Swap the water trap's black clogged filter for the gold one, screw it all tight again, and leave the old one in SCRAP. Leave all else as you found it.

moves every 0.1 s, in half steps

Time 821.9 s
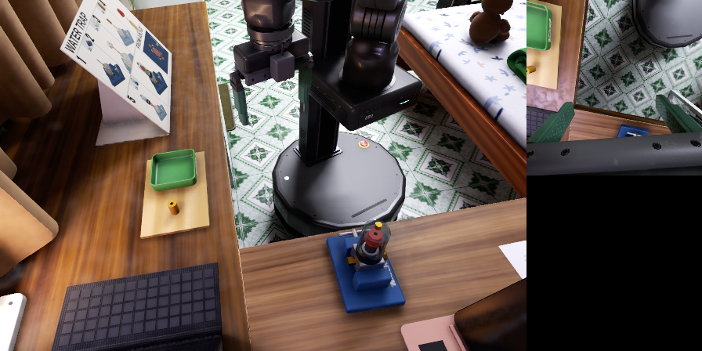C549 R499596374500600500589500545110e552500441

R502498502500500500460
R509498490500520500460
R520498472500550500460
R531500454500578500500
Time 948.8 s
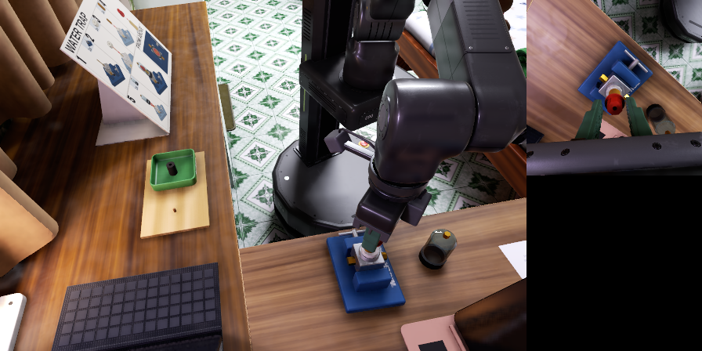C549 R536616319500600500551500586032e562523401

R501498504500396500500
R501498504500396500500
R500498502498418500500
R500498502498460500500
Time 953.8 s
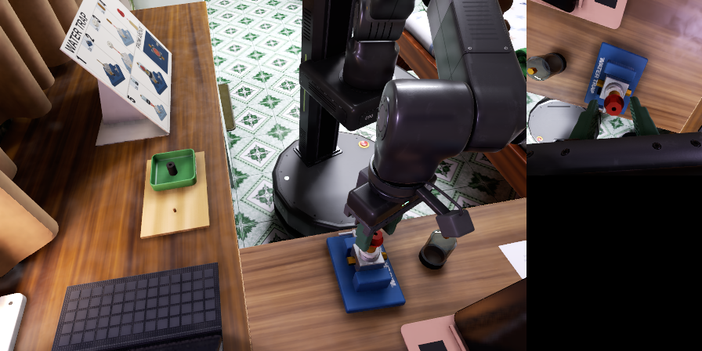C549 R536616319500600500415500447042e561523401

R507462503500476500500
R521460507498444500500
R538470510500414500500
R550482510500400500500
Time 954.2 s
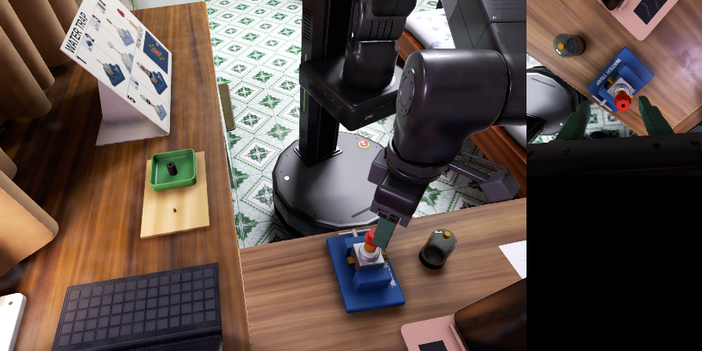C549 R542609320500600500450500413065e564519404

R554492509500398500500
R555496511500398500500
R555498513500398500500
R555500511500398500500
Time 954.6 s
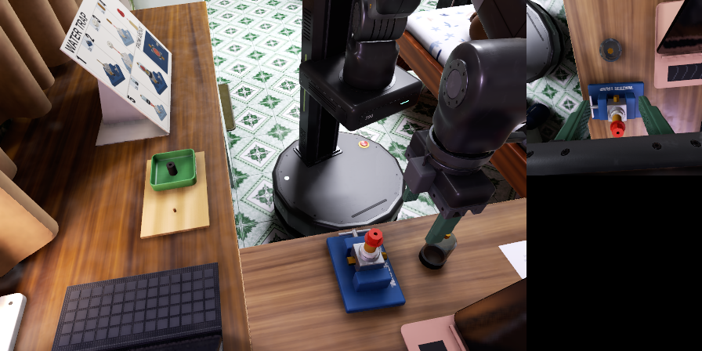C549 R553609322500600500525500403065e569517407

R555504511500398500500
R552510509500398500500
R550518510500396500500
R542530509500398500500
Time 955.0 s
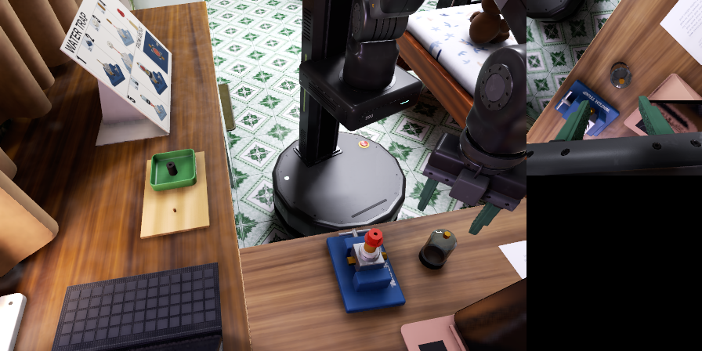C549 R564612324500600500586500449065e574516408

R534538509500400500500
R519540507500410500500
R511536504500426500500
R504522501500456500500
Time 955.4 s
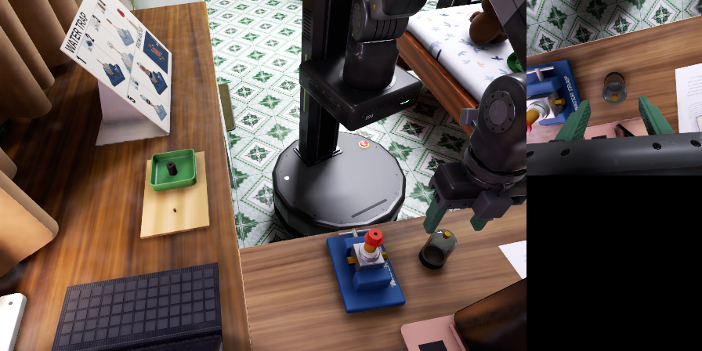C549 R568620325500600500600500507065e577518406

hold
hold
hold
R500512502
R501532504
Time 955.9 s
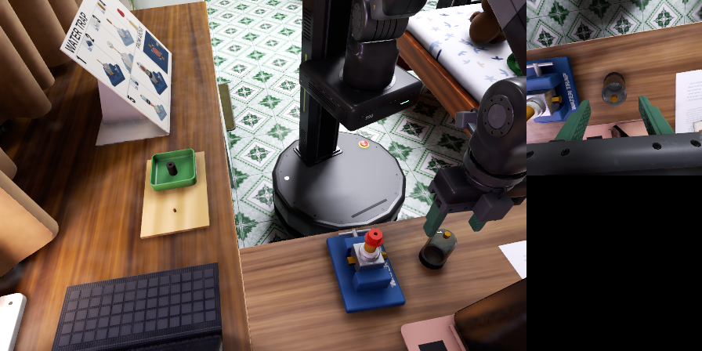C549 R568622324500600500600500510065e577518406

R501554504
R500564502
R500560502
R498548502
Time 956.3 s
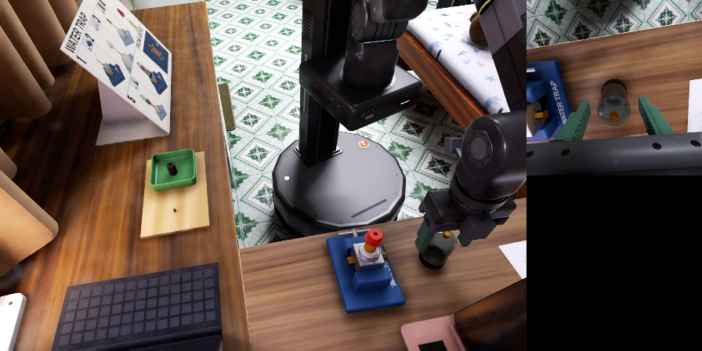C549 R568635324500600500600500510065e577523400

R498532502
R500520502
hold
R502502502
